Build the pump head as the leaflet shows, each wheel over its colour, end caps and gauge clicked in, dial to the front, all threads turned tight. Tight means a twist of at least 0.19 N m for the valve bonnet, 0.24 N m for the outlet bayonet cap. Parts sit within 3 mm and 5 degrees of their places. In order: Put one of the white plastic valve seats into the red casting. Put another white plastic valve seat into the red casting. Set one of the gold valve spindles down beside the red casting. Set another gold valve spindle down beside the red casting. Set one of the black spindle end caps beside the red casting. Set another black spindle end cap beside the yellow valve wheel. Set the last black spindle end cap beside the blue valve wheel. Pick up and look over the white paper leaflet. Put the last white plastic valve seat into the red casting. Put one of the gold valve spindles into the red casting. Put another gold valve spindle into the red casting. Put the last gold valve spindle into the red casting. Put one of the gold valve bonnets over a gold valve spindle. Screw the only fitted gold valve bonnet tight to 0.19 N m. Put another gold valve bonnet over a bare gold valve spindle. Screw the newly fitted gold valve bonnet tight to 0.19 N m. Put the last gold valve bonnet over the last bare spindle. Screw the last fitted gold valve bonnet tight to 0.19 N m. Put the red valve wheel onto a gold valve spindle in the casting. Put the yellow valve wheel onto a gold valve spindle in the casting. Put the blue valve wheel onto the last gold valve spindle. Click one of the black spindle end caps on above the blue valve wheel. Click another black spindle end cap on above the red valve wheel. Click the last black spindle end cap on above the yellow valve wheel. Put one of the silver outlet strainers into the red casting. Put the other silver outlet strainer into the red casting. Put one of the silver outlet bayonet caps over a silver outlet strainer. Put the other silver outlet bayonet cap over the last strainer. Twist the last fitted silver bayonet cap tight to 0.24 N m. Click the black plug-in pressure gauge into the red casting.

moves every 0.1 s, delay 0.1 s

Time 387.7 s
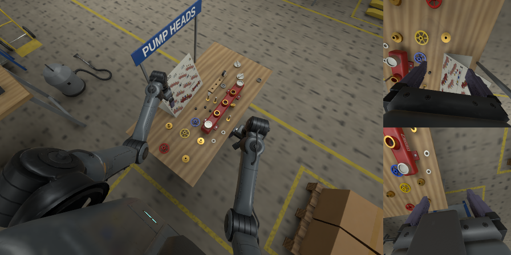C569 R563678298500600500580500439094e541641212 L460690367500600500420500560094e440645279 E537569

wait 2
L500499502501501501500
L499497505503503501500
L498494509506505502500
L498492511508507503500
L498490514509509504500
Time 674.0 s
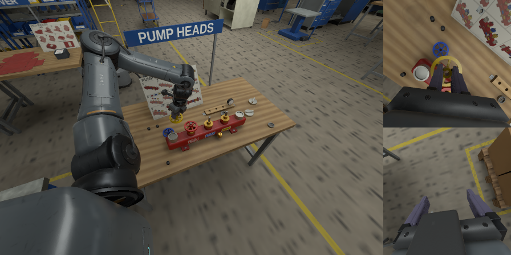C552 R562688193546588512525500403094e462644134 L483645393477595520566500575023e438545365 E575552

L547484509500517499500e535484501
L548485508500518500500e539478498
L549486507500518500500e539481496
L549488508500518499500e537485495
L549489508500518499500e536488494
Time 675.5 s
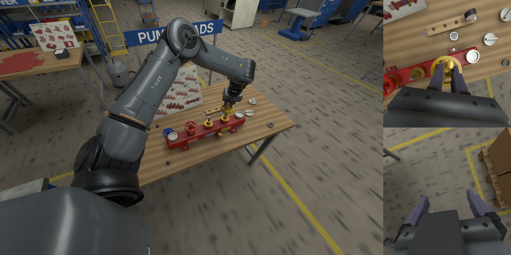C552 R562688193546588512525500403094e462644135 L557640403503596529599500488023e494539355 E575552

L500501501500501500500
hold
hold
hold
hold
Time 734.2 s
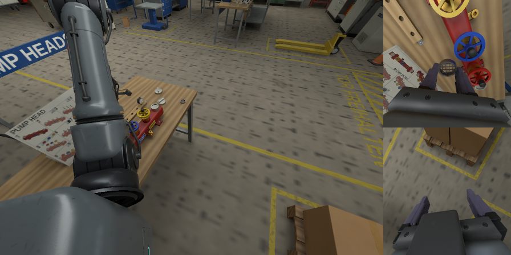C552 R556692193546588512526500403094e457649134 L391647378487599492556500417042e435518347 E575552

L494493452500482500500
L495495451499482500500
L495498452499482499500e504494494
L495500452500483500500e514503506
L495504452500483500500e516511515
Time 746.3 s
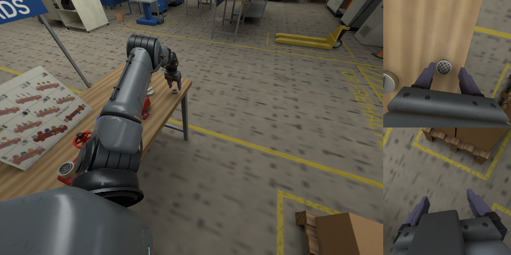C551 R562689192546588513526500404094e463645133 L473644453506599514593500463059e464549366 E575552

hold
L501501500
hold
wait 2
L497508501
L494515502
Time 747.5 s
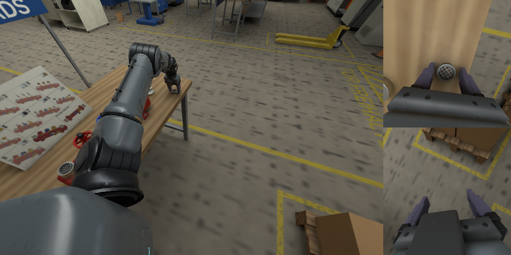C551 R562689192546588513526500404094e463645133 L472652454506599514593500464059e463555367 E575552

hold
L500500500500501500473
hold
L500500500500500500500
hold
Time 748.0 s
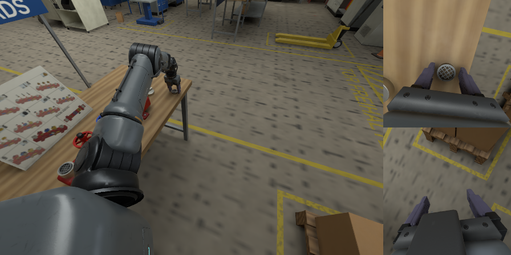C551 R562689192546588513526500404094e463645133 L472652454506599514593500463046e463555367 E575552

hold
hold
L500498500
L500489500500501500500
L499478498500504500500
L493469493500516500500
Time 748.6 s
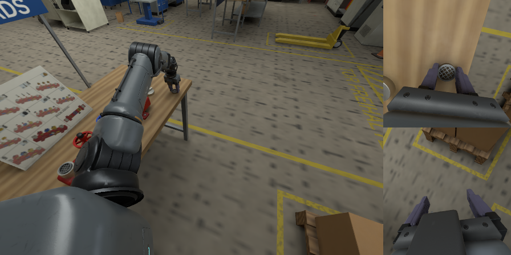C551 R562689192546588513526500404094e463645133 L472648454506599514592500462042e463551366 E575552

L486464486500528500500
L477466477500534500500
L471470471499536500500
L469475468499537500500
L468478467499537500500e497482491
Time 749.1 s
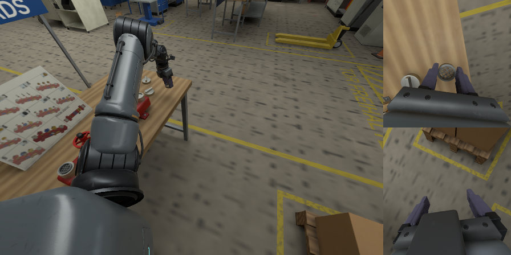C551 R562689192546588513526500404094e463645133 L461631443513599509558500418042e459533360 E575552

L467481466499537500500
L465484466499537500500
L465486465499537500500
L464488464500537500500
L464492464500537500500
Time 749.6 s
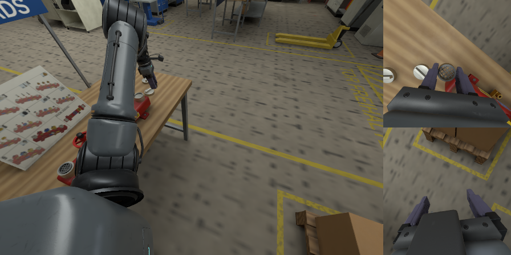C551 R562689192546588513526500404094e463645133 L442621424516599499492500400042e459527356 E575552

L465497466499536501500
L471504472499530501500
L480509481499523500500e500504502
L490508490500513500500e498501501
L497503497
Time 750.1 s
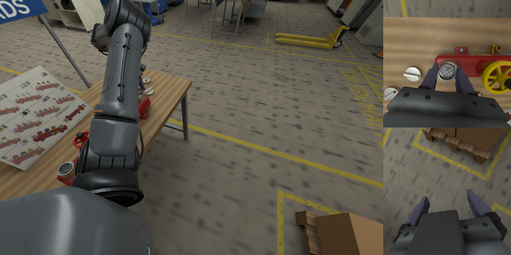C551 R562689192546588513526500404094e463645133 L427622410513599491441500419042e460528357 E575552

hold
hold
hold
hold
L499502501502500498500
L498504502505500496500
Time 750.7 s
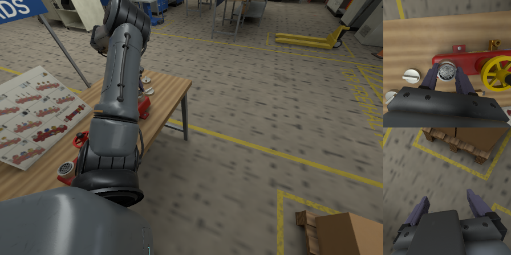C551 R562689192546588513526500404094e463645133 L427622410513599492440501420042e460528357 E575552

L497504502507500495500
L497504501507500496500
L499504501
L500504500501500499500
L499503499
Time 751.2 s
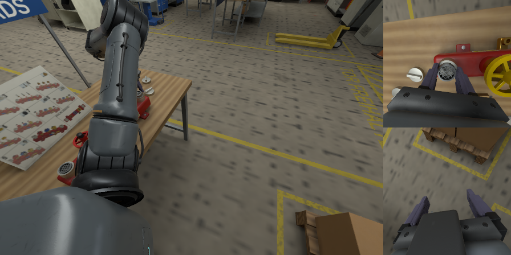C551 R562689192546588513526500404094e463645133 L426624410519598501441512420042e458528357 E575552

L498501497499500501500
L499502498494500504500
L500503500490499507500
L499502500493499506500
hold
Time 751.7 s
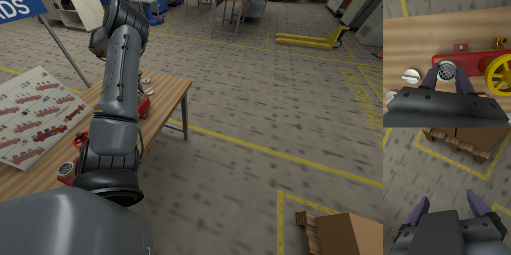C551 R562689192546588513526500404094e463645133 L425626410513599492441501419042e459530358 E575552

L500500499
hold
L500500499499500500514
hold
hold
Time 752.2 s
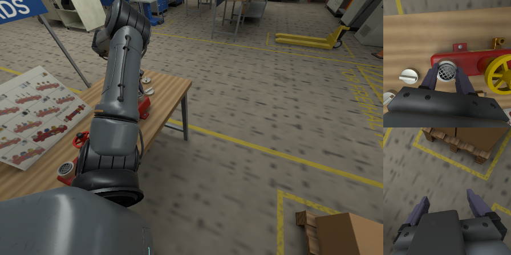C551 R562689192546588513526500404094e463645133 L425626410512599491441500419042e459530358 E575552

hold
hold
hold
L500499501
L500490502500496500500
L500482506501490501500
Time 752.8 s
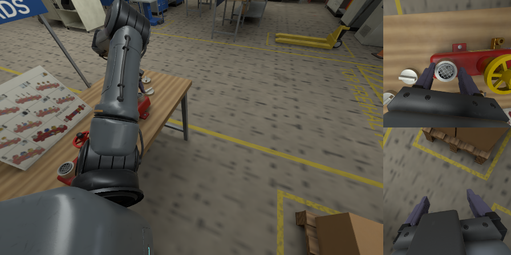C551 R562689192546588513526500404094e463645133 L425625410512599491441500419056e459529358 E575552

L501484519501480502500
L502491533501470502500
L502499539501465503500
L502505540501464504500
L502512539500464504500
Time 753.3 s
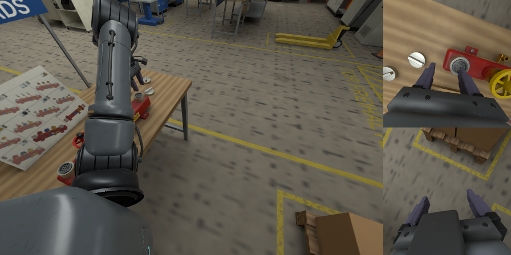C551 R562689192546588513526500404094e463645133 L426620425510599498487499401056e449529358 E575552

L502515538500464503500
L502519536500464503500
L502522534500465504500
L501527530499465504500
L501530524499466503500
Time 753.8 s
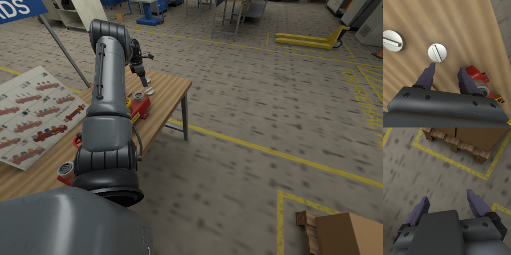C551 R562689192546588513526500404094e463645133 L427629444504600501552499415056e442546364 E575552

L500529515499471502500
L499523507499478502500
L499513503499489502500
L499504501500497501500
hold
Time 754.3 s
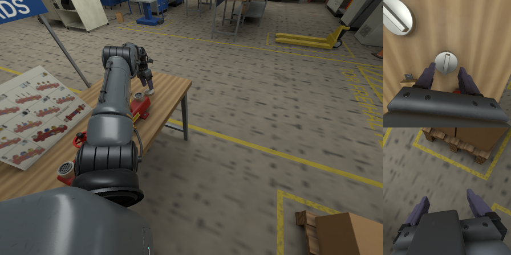C551 R562689192546588513526500404094e463645133 L427641450500600499581499442056e441557366 E575552

hold
L499508501500500500470
L499515502
L499517501
L499514500
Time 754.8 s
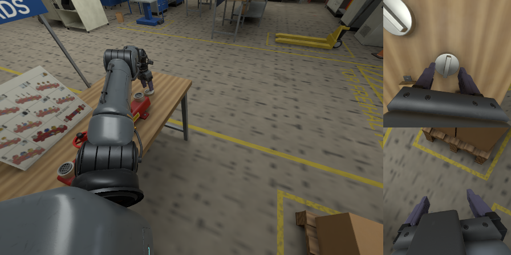C551 R562689192546588513526500404094e463645133 L427645450500600499582499442056e441562367 E575552

L500508500
hold
hold
hold
L500500500
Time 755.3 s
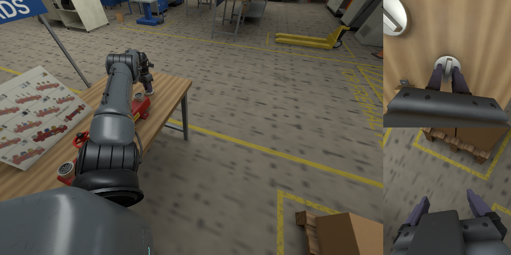C551 R562689192546588513526500404094e463645133 L427648450500600499581500442026e441563367 E575552

hold
hold
L500500500501500500474
hold
hold
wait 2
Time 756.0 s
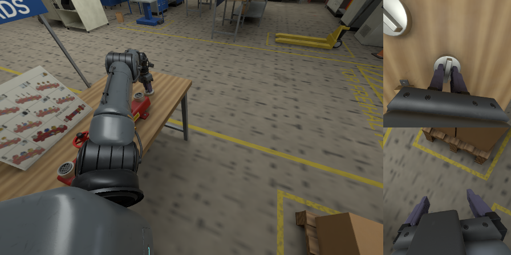C551 R562689192546588513526500404094e463645133 L427648450500600500581500442011e441562367 E575552

hold
L500495500
L500485500499498500500
L500477499500489500500
L500475495500476500500
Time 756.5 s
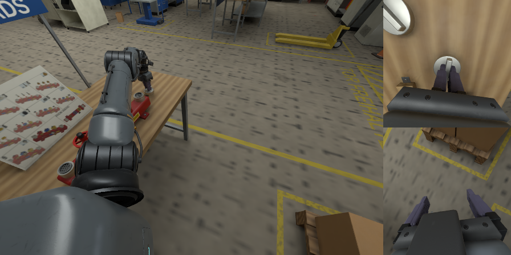C551 R562689192546588513526500404094e463645133 L427642450500600500585500448011e441558367 E575552

L500476491500467500500
L501478487500463500500
L501479485500462500500
L501480484499463500500
L501481483499463500500
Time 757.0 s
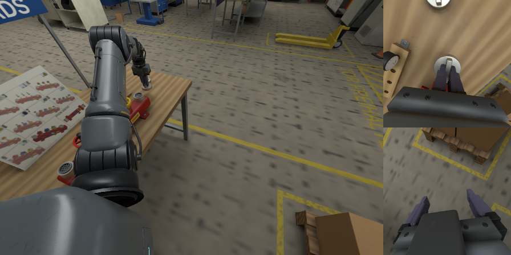C551 R562689192546588513526500404094e463645133 L427630443501600500599499514011e441539361 E575552

L501482482499463500500
L501482482500463500500
L501483482500462500500
L501483481499462500500
L501484480499463500500
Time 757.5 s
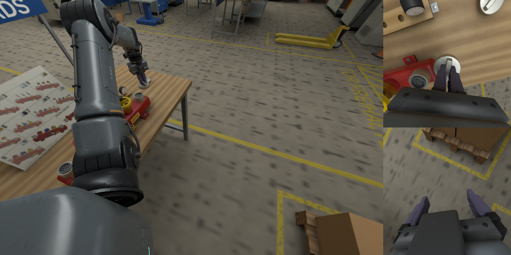C551 R562689192546588513526500404094e463645133 L428621433501600500565499576011e437525353 E575552

L501485480499463500500e492481484
L501486479499463500500
L501488478500463500500
L502490477500462500500
L501495477499462500500
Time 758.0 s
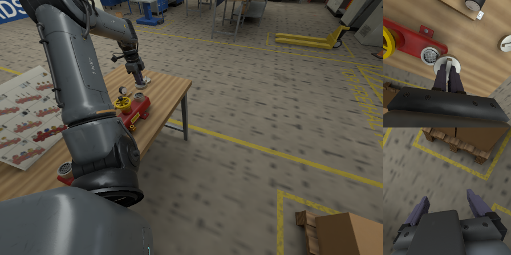C551 R562689192546588513526500404094e463645133 L428614421500600501499499600011e430516344 E575552

L501503479499463500500
L501509484499467500500
L501512492500475500500
L501510498500484500500
L500504500500493500500
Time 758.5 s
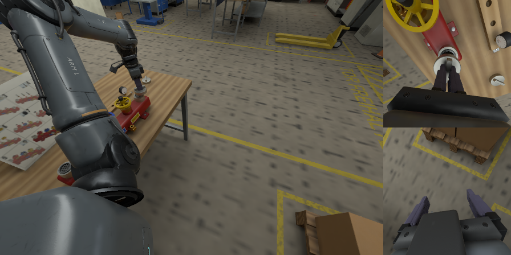C551 R562689192546588513526500404094e463645133 L429618414500600500448500585011e421518341 E575552

L500500500
hold
hold
L496501498498500503500
L493503496497500505500
L493503496496500505500
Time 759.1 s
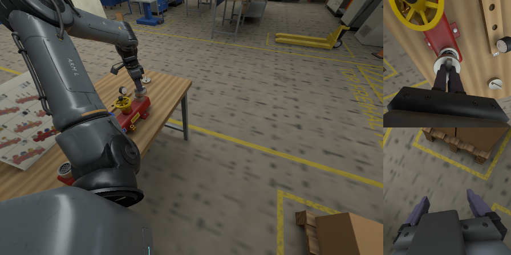C551 R562689192546588513526500404094e463645133 L427619413497600498447500584011e423518342 E575552

L493503496497500505500
L495504498498500503500
L498505499499500501500
L498503499
L497501498
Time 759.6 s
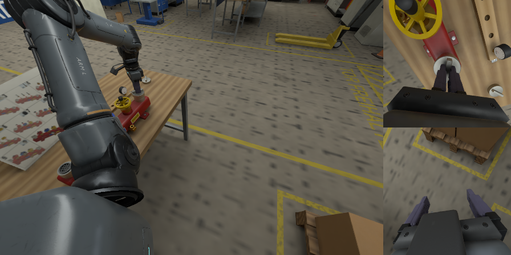C551 R562689192546588513526500404094e463645133 L425621411492599494446500584011e426518344 E575552

L497501498503500497500
L497502498504500494500
L498503498503500494500
L499503499502500497500
L500502500
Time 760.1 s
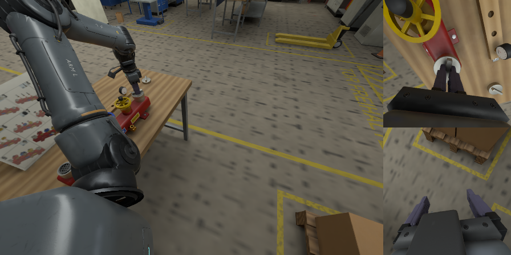C551 R562689192546588513526500404094e463645133 L424622411500600500447500585011e419519340 E575552

hold
hold
L499502499500520499500e508494500
L499502499500541499500
L499501499500549500500
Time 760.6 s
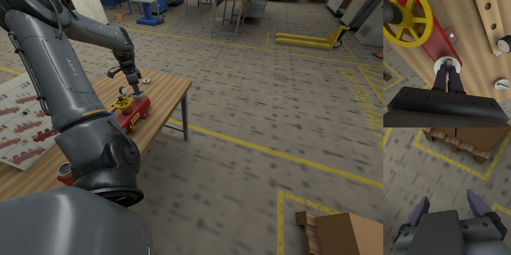C551 R562689192546588513526500404094e463645133 L424622411500600500474500597011e422517340 E575552

L500501499500549500500
L499501499500549500500
L499501499500549500500
L499500499500549500500
L499500499500549500500
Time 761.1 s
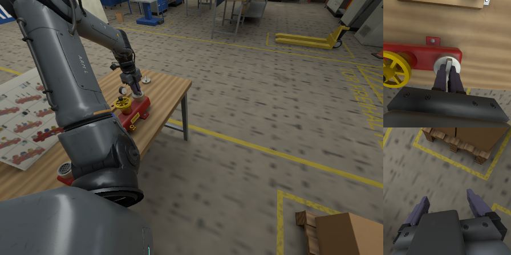C551 R562689192546588513526500404094e463645133 L424623411500600500562500579011e430513340 E575552

L499500500500550500500
L499500500500550500500
L499499500500549500500
L499499500500549500500
L499499500500549500500e521499505
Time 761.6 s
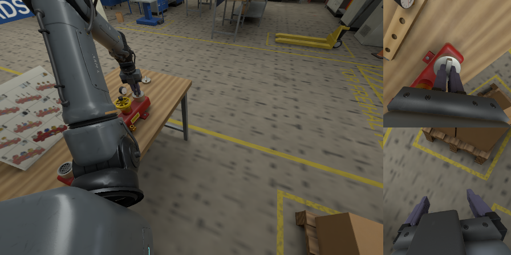C551 R562689192546588513526500404094e463645133 L424623411500600500600500497011e439511342 E575552

L500499500500546500500
L500498500500529500500
L500498500500511500500
hold
L500498500500505500500
